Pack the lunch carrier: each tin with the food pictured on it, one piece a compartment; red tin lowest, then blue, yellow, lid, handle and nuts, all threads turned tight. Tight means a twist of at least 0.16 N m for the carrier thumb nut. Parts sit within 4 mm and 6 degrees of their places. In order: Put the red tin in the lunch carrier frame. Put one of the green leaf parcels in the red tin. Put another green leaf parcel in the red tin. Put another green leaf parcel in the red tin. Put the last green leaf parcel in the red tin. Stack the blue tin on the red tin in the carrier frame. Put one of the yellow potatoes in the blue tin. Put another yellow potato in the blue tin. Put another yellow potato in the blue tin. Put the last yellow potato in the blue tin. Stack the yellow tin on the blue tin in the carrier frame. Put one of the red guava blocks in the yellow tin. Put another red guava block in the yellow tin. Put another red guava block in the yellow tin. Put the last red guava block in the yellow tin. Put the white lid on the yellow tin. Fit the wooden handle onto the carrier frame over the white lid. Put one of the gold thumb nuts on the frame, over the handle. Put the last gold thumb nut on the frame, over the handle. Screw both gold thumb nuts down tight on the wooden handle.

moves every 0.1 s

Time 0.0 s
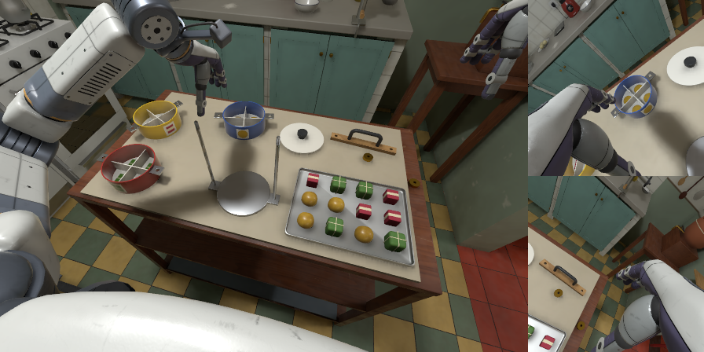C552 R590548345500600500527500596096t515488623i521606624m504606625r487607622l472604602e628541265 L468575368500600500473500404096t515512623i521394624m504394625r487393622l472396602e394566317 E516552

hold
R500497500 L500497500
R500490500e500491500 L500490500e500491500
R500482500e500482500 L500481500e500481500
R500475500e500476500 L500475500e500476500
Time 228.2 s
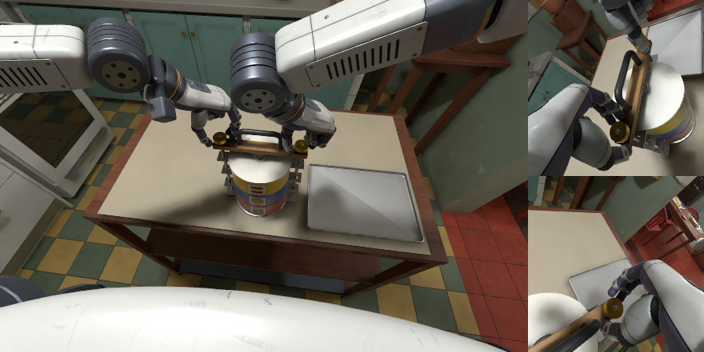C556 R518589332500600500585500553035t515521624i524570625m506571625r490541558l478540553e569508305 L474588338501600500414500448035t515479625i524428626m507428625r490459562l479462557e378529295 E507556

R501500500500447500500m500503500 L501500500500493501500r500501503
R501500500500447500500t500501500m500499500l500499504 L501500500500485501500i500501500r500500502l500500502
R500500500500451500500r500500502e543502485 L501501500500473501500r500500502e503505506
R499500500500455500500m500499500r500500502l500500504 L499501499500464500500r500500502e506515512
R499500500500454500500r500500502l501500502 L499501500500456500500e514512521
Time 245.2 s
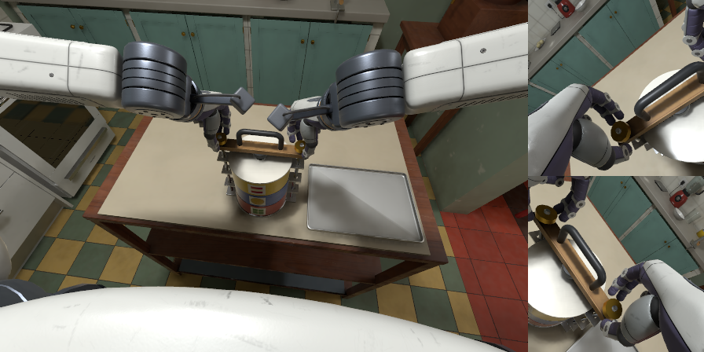C556 R518589332501600500470500595034t515522624i524571626m507572625r490540566l479539558e603514293 L474589338500600500484500401035t515478625i524428626m506429625r490460566l479460560e387529306 E507556

R501501500500457501500t500505500i500494500m500495500 L501500500500451501500
R499500501500468501500e515507490 L500500500499449501500
R499500502500482501500t500505500i500494500m500495500l500501501 L499501500499448501500t500494500i500507500m500505500e553479524
R499499501500492500500t500505500i500494500m500495500 L499501500499446501500e555461513
R500500500t500501500i500494500m500495500 L499500499499451502500t500494500i500507500m500505500e551453503
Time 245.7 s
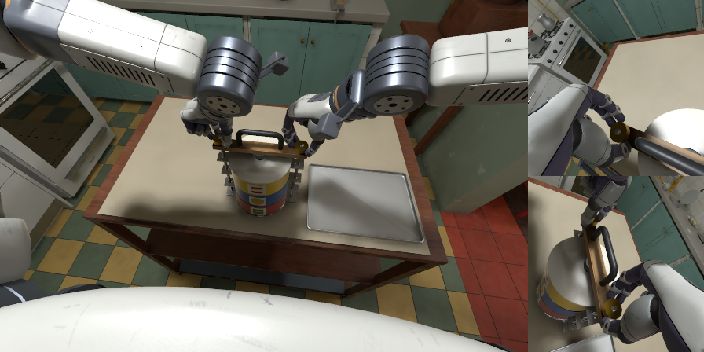C556 R518588332500600500429500570024t515525625i524564626m507565625r490540566l478539560e611518289 L474589338501600500572500431026t515475625i524434626m506433625r490460566l479460560e411520318 E507556

Ri500494500m500495500 L500499500500463501500t500499500i500507500m500505500e538462497
Rt500505499i499498499m500498499 L499499500500478501500i500502499m500505500e523477496
Rt500510498i498496498m499497498r500500499l500500498 L499500500499491500500t501496499i499504499m500502499
Rt500514497i498495498m499496498r500500497l501500497 Lt501490497i499504498m500502498r500500499l500500499
Lt501487497i499505499m500502498r500500497l500500497
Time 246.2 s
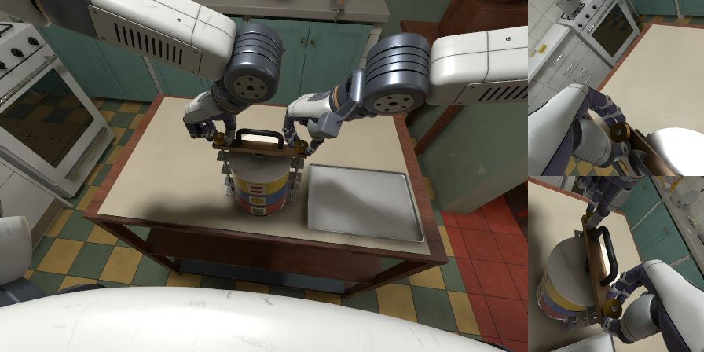C556 R518588332500600500429500571022t515526625i524562626m506564625r490540564l479539558e611518289 L474588338500600500588500453023t515474625i524436626m506435625r490460566l479460559e421509318 E507556

Rr500500497l501501497 Lt501490498
Rm500495498r500500497 Lr500500497
Rl500500498 L499500500500505500500t501492498r500500497l501500498
Rr500500497l500500498 L499500500500512500500l501499498
L500500500500527500500r500500497l500499498
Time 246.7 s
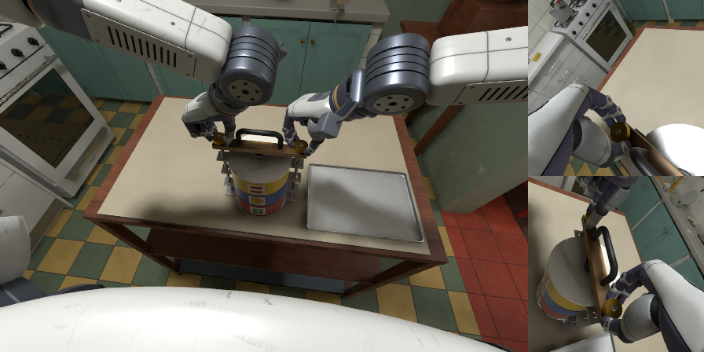C556 R518588332500600500429500571022t516527625i524563626m506564625r490540560l479540554e611518289 L474588338500600500582500443023t516473625i524436626m506435625r490460561l479460555e420509317 E507556

Rr500501497l500501498 L500500500500542500500t500490498i499506498l500500498e471498488
R500500501500505500500 L500500500500551499500t499489497m500503499r500499497l500500498
R501500501500512500500 L500500500500554499500i499507498l500499498e451506479
R500500501499526500500t500512497r500501498l500501498e493503509 L500500500500553499500t499489497m500504499r500499498l500499498
R501501501499540500500 L500499500500552500500r500499498l500499498
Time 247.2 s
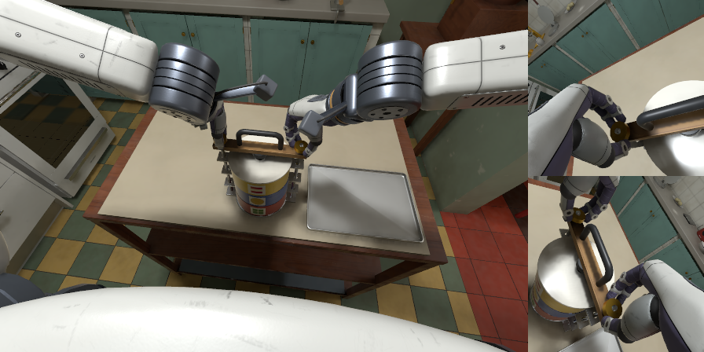C556 R518589332500600499449500586022t515527625i524563626m506564625r490541557l478541552e609518290 L474589338500600499509499400022t516472624i525436626m506435625r490459558l478459552e400512309 E507556

R501501501500549500500 L500499500500551500500
R501500501501552499500r499502499 L500500500500552499500r500499499e455522470
R500500500500549499500 L500500500500549498500
R501500500500545499500e457490520 L500499500500544499500
R501500500500542500500 L501499500500539499500t499490498r499498499
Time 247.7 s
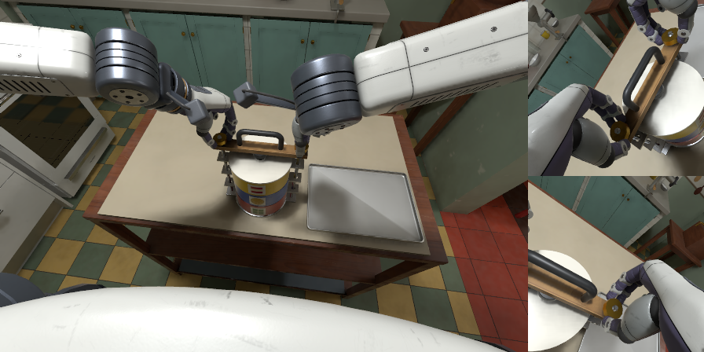C556 R518589332500600500529500596022t514527625i524563626m506564625r490543556l478542551e592514301 L474589337499600500432499427022t516472624i525436626m506435625r490458556l478458551e381521296 E507556

R501500500500545500500e456487513 L501499500500532499500
R501500500500550500500 L500499500500522499500t499492498i499506498r500499500
R501500500500552499500e458497512 L500499500500511499500t500496499i500502499m500501499r500501500
R501500499500551499500t501509498i500495499m500496499 L500499500500504499500t501500500i500499500m500499500
R501500499500540500500t500504499i500498499m500498499 Lt501503500i500497500m500497500r500501500
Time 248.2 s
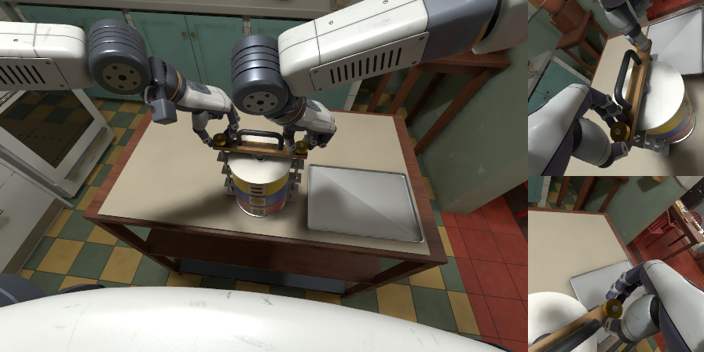C556 R518589332500600500592500540022t514527625i524562626m506565625r490543556l478542551e571512307 L474589337500600500415500448024t516474625i525435626m506434625r490458556l478458551e379525294 E507556

R500500499500526500500t500499500i500501500m500501500e484498502 L501499500500500500500t500505500i500495500m500495500
R500500499500507500500t500497500i499503500m500503500e490487495 L501499500t500506500i499492500m500494500r500500503l500501501
R500499499500491500500t500495500i499505500m500505500 Lt500503500i499495500m500497500r500501504l501502505
R500500499500472500500t501494500i500509500m500506500r500499502l500499501 Lr500501508l500501504
R501500501500456500500t501497500i500508500m500504500r500498506l501498505 Li500501500r500501506l500501503
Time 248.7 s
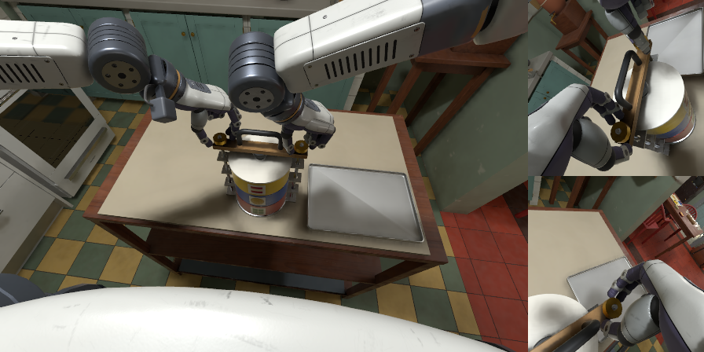C556 R518589332500600500587500550035t514521625i524570626m506571625r490542557l478541551e569509306 L474588338500600500415500448035t516478625i524428626m506429625r490459562l478460555e379525295 E507556

R501500501500448500500t501500500i500504500r500498504l500498504 L501500500500495500500t499499500l501502503
R501500500500447500500r500499507l501498504 L501500500500487500500r500500502
R500500499500452500500i500499500r500499505l501499504 L500501499500476501500r500500502l501501502e502499503
R499499499500456500500r500499505l501500504 L499501499499467501500l500500501e506508510
R499499500500458501500r500500502 L500500500500461500500e510512517
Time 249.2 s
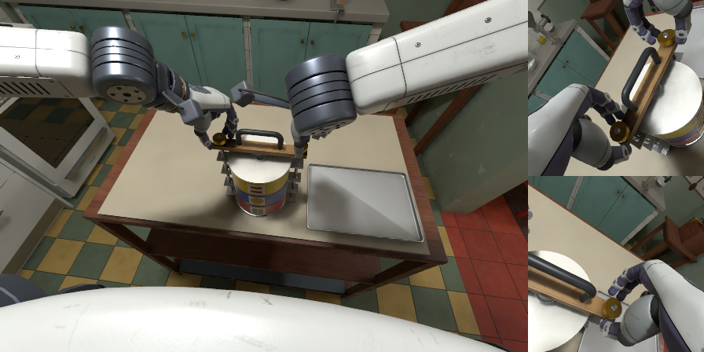C556 R518588332501600500519500598035t515522625i524572626m506572625r490540565l479539559e588510300 L474589338500600500439499421034t515478625i524429626m506429625r490460566l479462558e379525296 E507556

R500500501499455501500r500500501 L500500501500455500500l500499501
R501501500499452500500e544515479 L501500501500451500500
R502501500500451500500 L501500500500450501500l500499501
R501500500500453501500t500505500i500495500m500496500e531512481 L501500500500451501500
R500500501500463501500t500506500i500494500m500495500 L500500500500450501500l500500501
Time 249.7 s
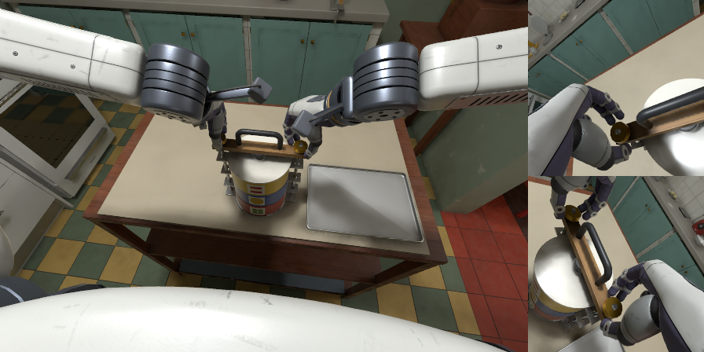C556 R518589332501600500442500581031t515524625i524569626m506570626r490540566l479539559e607516291 L474588338500600500518500402034t515478625i524429626m506429625r490460566l479461559e394522310 E507556

R499499502500475501500t500506500i500494500m500495500 L499501500499448501500t500496500i499506500m500504500e551487527
R499500501500487501500t500506500i500493500m500494500 L498501500499446501500t500495500i499507500m500505500e550487522
Rt500501500i500494500m500495500 L499501500499447501500t500495500i500507499m500505500e546489516
Rt500501499i500498499m500494499 L500500499500458501500t501500500i500507499m500505500
Rt500507498i499496499m500498499 L500500500499472501500t501500500i500506500m500505500
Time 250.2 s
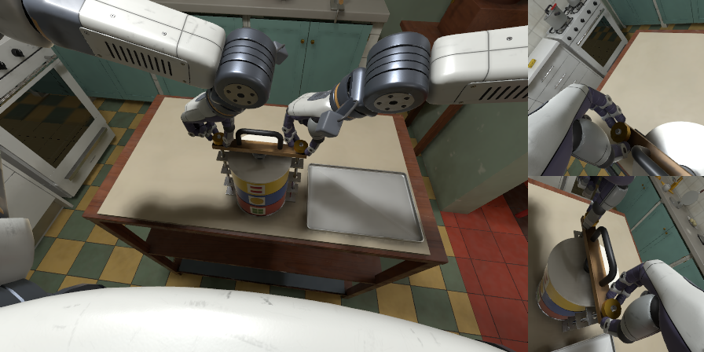C556 R518588332500600500429499570024t516525625i524564626m506564626r490540566l479539559e611518289 L474588338500600501584500446025t514475625i524436626m506435625r490460566l478461560e416517319 E507556

R500501500t500512497i499494498m500497498r500500498l500500499 L500500500499491500500i500501500m500505500
Rt500515497i499493498m500496498r500500497l500500497 L500501499499506500500t501496499i500501499m500501499
Rl501500497 L500501499500526500500t501490498i499502499m500502499r500500499l500500499
Rt501513497r500500497 L500501500500542500500t501487497i499506498m500504498r500500497l501500497e471498488
R500500500500505500500r500500497l501501498 L500500500500552500500t500490498m500504499
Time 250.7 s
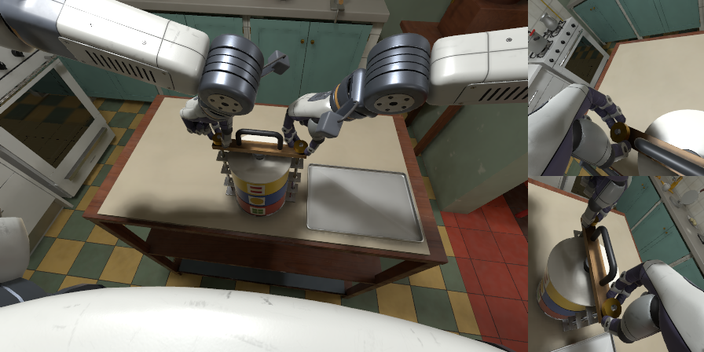C556 R518589332499600500430500571022t515527625i524564626m507564625r490540562l479539556e611518289 L474589338500600500560500420023t515474624i524437625m506436625r490460564l479461558e412517318 E507556

R499500500500512499500l500500498 L499500500500553500500t499492499i499505499m500503499r500500497l501499497
R500501500499526499500r500500497l500500498e491502509 L500500500500553500500t499491498r500500497l501500497e448512473
R500501500499540499500l500500498 L500500499500552499500t499490497i499506498m500504498l500500498
R500501500500549500500r500501497l500501498 L500500499500552499500t499489497r500500497l500500498e451516466
R500500501501551500500 L499500500500552499500r500500497l500500498
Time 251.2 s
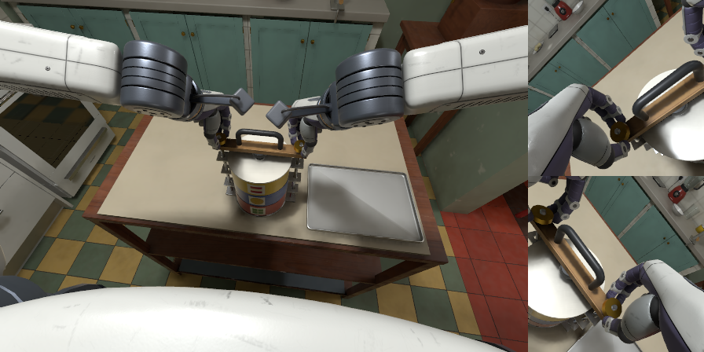C556 R518589332500600500481500598022t514527625i524564626m507564625r490541558l479540553e604516294 L474589337499600500473500404022t515473624i524436625m506436625r490460560l479461554e388523304 E507556

R500500500501549500500 L500499500500549499500m500505498l500499498
R500500500500546499500t503512497r500501498l500501498 L500500500500545499500r500499498l500499498
R500500501500544499500e456491518 L500499500500541499500
R500500500500547499500e453487514 L500499500500531499500
R500500500500551500500t504513497r499502499 L500499501499521499500t500493499i499505499m500504499r500499499l500499499
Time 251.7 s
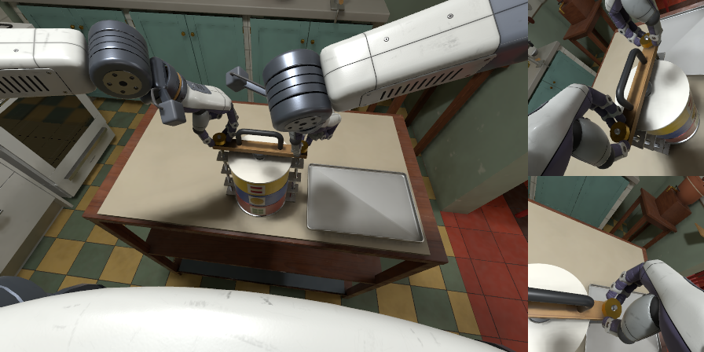C556 R518588332500600501559500581022t514527625i524564626m507564625r490542556l478542551e583512303 L474589337499600501418500443022t514473624i524436625m507436625r491459558l479460552e377530295 E507556

R500500500499553500500e458499512 L500499501499511499500t500498500i500502500m500501500r499500500l500499500
R500500500499551500500t503509498i499495499m499497499r500501500 Lt500501500i500499500m500499500r500501500l500500501
R500500500500540499500t501503500i500498500m500499500r500499500 Lt500503500i500497500m500497500r500501501l500501501
R500500500500524499500t500499500i500501500m500501500e483497502 Lt500504500i500495500m500495500
R500500500499505500500t500497500i500503500m501503500r500499500e490487496
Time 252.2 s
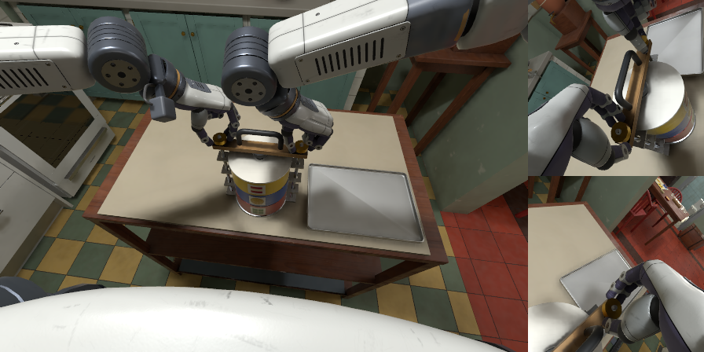C556 R518588332501600500596499527025t513525625i524565626m506565626r490542556l478542551e568512307 L474588338500600500414500448030t515477625i524432626m507432625r490460558l478460552e377530295 E507556

R500500500499490501500t500495500i500505500m500505500 Lt500501500i500495500m500496500r500500502l500500502
R500500500500471500500t501495500i500507500m500507500r500499504l501498502 Ll501501504
R500500500500456500500t501498500m500504500l501498505 L500500500500499500500r500499504l501501503
R500500500500447500500r500499507l500499504 L500500500500494500500i499500500r500500504l500500502
R501500500500447501500i499500500l500499503 L501500499500486500500l500500502
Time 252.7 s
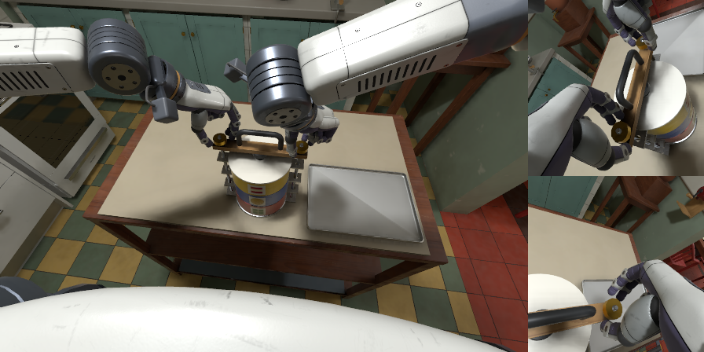C556 R518589332500600500561500579035t514521625i524572626m507571626r490540562l478540555e576508304 L474589338500600500417500444034t515478625i524429626m507429625r490459563l478460556e377530295 E507556

R501500500500451501500r500500504l500500503 L501501499500475501500
R500500500500456500500r500500502l500500503 L501500499500465501500r500500502l500500502e507505511
R500500500500455500500r500500502l500501503 L500500500500457501500l500500502
R499500500500452500500r500500502l500500502e545512479 L499501501500452500500r500500502
R500500500500450501500 L500500501500449500500
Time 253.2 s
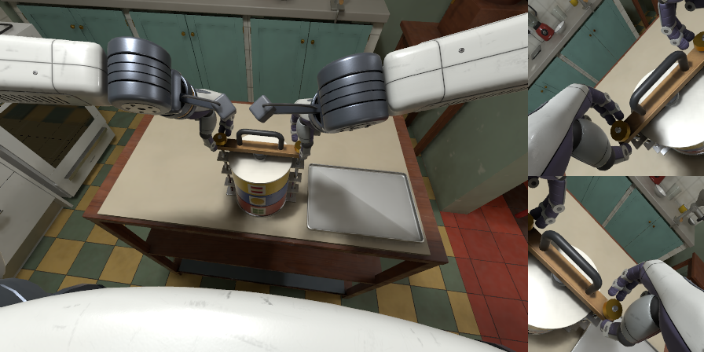C556 R518588332501600500482500598035t514522625i523571626m507571626r490540566l478540559e598512296 L474589338500600500472500404034t515478625i523429626m507429625r490460565l478461559e383530301 E507556

R501500500500451501500e538513478 L501499501500450500500l501500501
R502500500500455501500t501506500i500493500m500494500l501500501 L501499500500451501500
R500499501500466501500 L500500500500449501500
R500500501500479501500t500506500i500493500m500494500 L499501500499447501500t500494500i500506500m500505500e553481525
R499500501500490500500i500493500m500494500 L499501500499447501500e555464514
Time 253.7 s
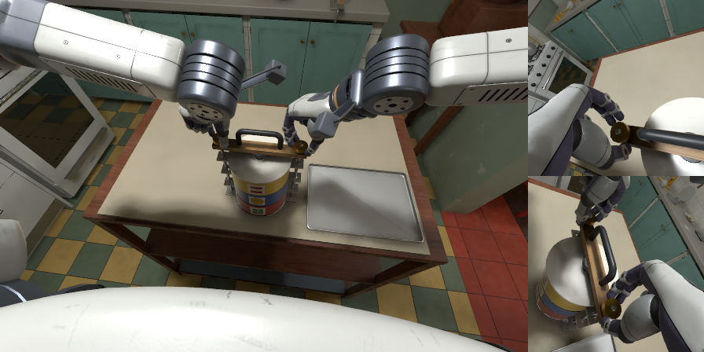C556 R518588332500600501430500571025t515525625i524564626m507565626r490540566l479539560e611518289 L474588338501600500556500417029t515476625i523432626m507431625r490460566l479461560e405523316 E507556

Rt500501499i500493499m500494499 L499500500499449501500i500506500m500505500e552460506
Rt500503499i500497499m500499499 L500499500500461501500t501500500i500506500m500505500e539469501
Rt500508498i500496498m499498498r500500499l500500499 L500500500499476501500i500501500m500505500
R500501500t500513497i499494498m499496498r500500497l500500497 L499500499499489500500t501496499i500502499m500501499
Rt500514497m499495498 Lt501491498i500503498m499502498r500500499l500500499
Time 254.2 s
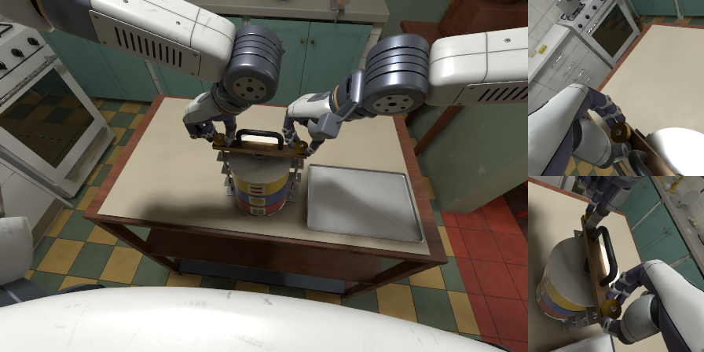C556 R518589332500600500429500570022t516526625i524562626m506564625r490540564l479540558e611518289 L474589337500600500588500453024t515475625i524435626m507436625r490460566l479461560e421511318 E507556

Ri499494498r500500497 Lt501488497i499505498m499502498r500500497l500500497
Rt500512497r500500497l501501498 Lt500492498i499504499
Ri499493498l501501498 L500500501r500500497
Rr500500497l501501498 L500500501500504500500t500493499i499505499r499500497l500500498
Rr500500497l500500498 L500500500500510500500l500500498
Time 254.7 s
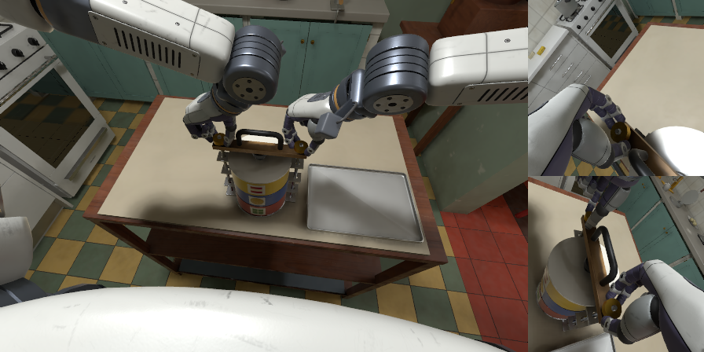C556 R518589332500600500429500571022t516527624i524562626m506564625r490540561l479540555e611518289 L474589338500600500588500452023t515473624i524435625m506436624r490460562l479461557e420511318 E507556

L500500500500524500500r500500497l500499498e486496493
Rr500501497l500500498 L500500501500539500500t500492498l501499498
R500500500500504500500 L500500501500550500500
R500500501500510500500 L500500500500553499500r500499498l500499498e452507480
R500500500499523500500i498493498r499501499l500501498e494501507 L500500500500554499500
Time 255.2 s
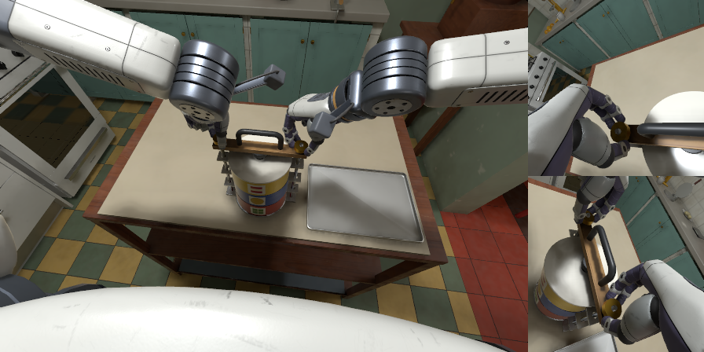C556 R518589332500600500436500577022t515526624i524562626m506564625r490541557l479541552e610518289 L474589338500600499530499405022t515473624i524435626m506436624r490459558l479459553e406512312 E507556

R501500500499537500500 L500500500500552500500
R501501501500547500500 L500500500500551500500t500491498i500506499m501503500r499499499l500500499e450520471
R501500501500551499500m500494498r500501499 L500500500500551499500t500490497i499507498m501503499
R501500500500550499500 L500500499500549499500r500499499l500499499
R501500500500546500500 L501500499500545499500t498490498i499508498m500503499r500499499e475515479
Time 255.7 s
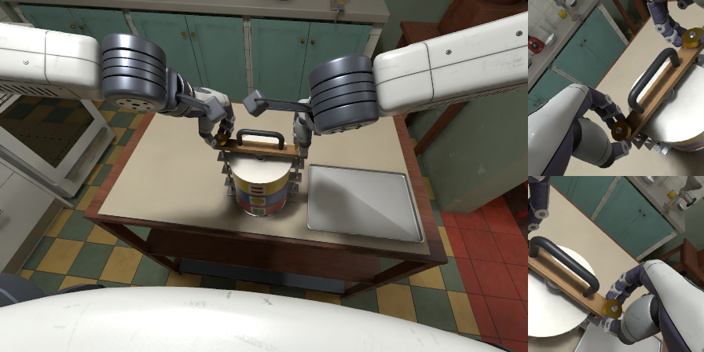C556 R518589332500600500512500599022t514527624i524562626m506564625r490542556l478542551e597515298 L474589338499600500446500416022t518472624i524434626m506436624r490458557l478458552e383521298 E507556

R501500500500542500500 L502499499500542499500t495491498
R501500499500544500500e456488514 L502499499500534499500
R501500499500549499500 L500499501500524499500
R500500500500553499500e457495512 L499500501500514499500t493491497i499505498m500504498r500499499l500500499
R501500499499553499500 L500500501
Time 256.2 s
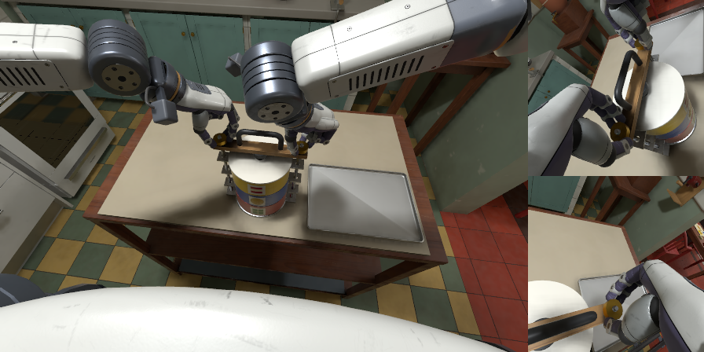C556 R518589332500600500581500558021t511527624i524561626m506565626r490543556l478542551e576511306 L475589337501600501415501448021t520472624i524436625m506436625r490457556l478458551e378525294 E507556

R501500499500543500500t506512498
R501500498500529500500e483500503
R501500499500515500500t510512498m500492498
hold
hold
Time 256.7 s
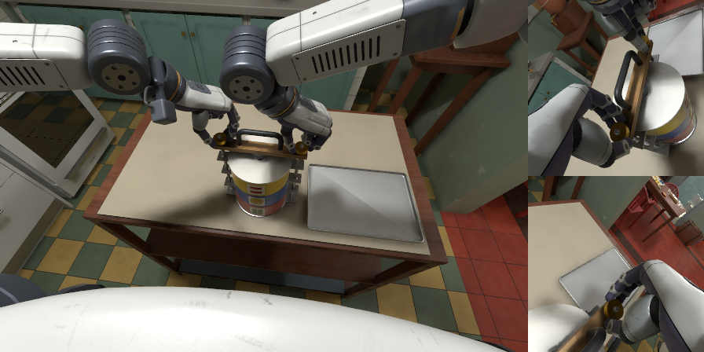C556 R518589332500600500597500525021t510527624i524560625m507565626r490543556l478542551e567512307 L475589337501600501415501448021t520472624i523436625m506435625r490457556l478458551e378526294 E507556

Rt510511498i498496499 Lt492492498i500505499
Rt504505500i499498500m500497499 Lt497496499i500502499m500502499
Rt500499500i500501500m500501500 Lt500501500i500499500m500499500
Rt500498500i500503500m500503500 Lt500503500i500497500m500497500
Rt500496500i500505500m500505500 Lt499505500i500496500m500495500
Rt503494500i500510500m500506500r500498502l500499501
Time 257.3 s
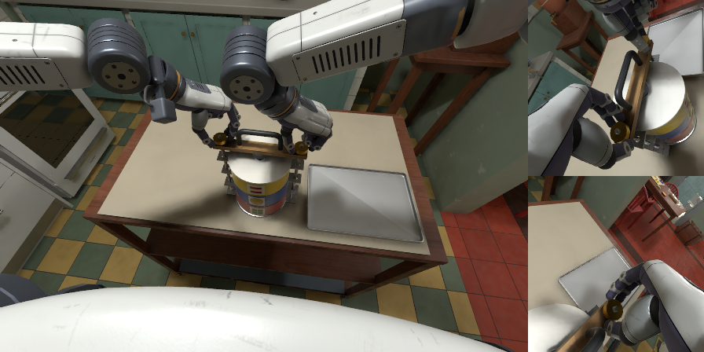C556 R518589332500600500597500525029t509523624i524564626m507569626r490542556l478542551e567512308 L474588338501600500415501448029t520476624i524432625m506431625r490457556l478458551e378526294 E507556

R500500500t504496500i499510499m500504499r500498506l500498505 Lt499502500i500497500r500501501l500501501
Rt504499500i499506500m500501499r500500505l500499504 Lt497501500i500498500r500501502l501503503
Rt503502500r500500503l501498504 Lt496501500i500498500m500499500r500502506l501503504
Ri500499500r500500502l501499504 Lr500501504l500500504
Rr500500502l501499504 Lr500501506l500500503
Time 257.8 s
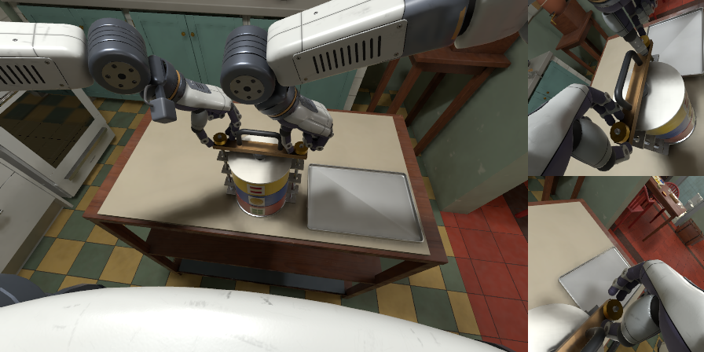C556 R518589332500600500597500525035t514522624i524571625m507572625r490541562l479539557e567512308 L474589338500600500415500448033t516477624i524429625m506429625r490459561l478460555e378526294 E507556

Rr500500503l500501503 Lr500501505
Rt501500500l500500501 Lt499500500l501500502
Rr500500502l500500501
R500500500500499500500 Lr500500501l500500502
R500500498500493500500r500499501 L500500500500502501500
R500500497500484500500r500499501 L500501500500503501500
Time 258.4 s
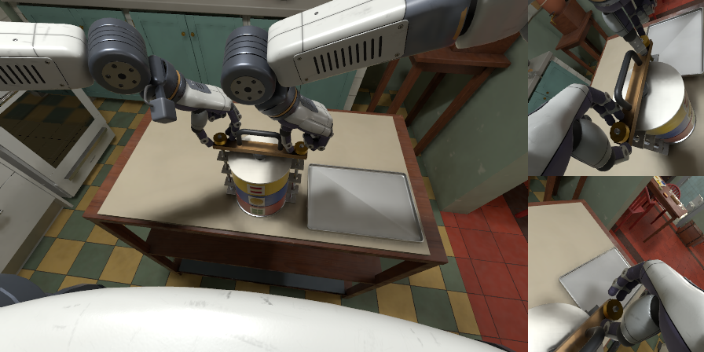C556 R518589332500600500596500528034t515522624i524571625m507572625r490541565l478539560e568511307 L474589338500600500414500449034t515477624i524429625m506429625r490460566l478460558e378526295 E507556

R500500498500469500500e515492493 Ll501500501
R500500500500457500500 L500500500
R501500500500451500500
R500500500500450500500e539498487 Ll500501501
R500500500500449500500
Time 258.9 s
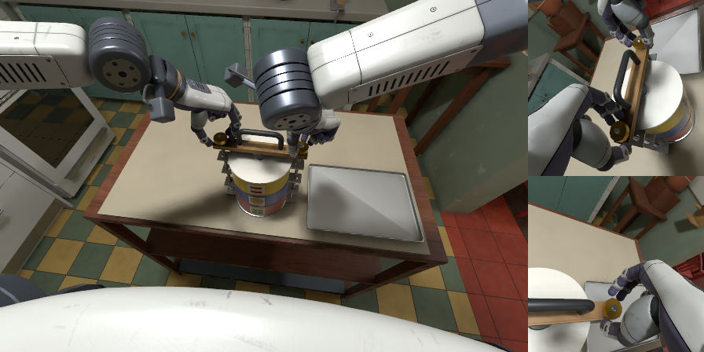C556 R518589332500600500561500579034t515522624i524571625m507572625r490540566l478539560e581509303 L474589338500600500413500450034t515478624i524429625m506429625r490460566l479460559e378526295 E507556

R500500500500450500500e547505482
R500500499499450501500
R500500500500453501500e545512479
R501501500500466501500
R501502500500480500500t500505500i500496500m500495500 Lt500496500i500505500m501504500
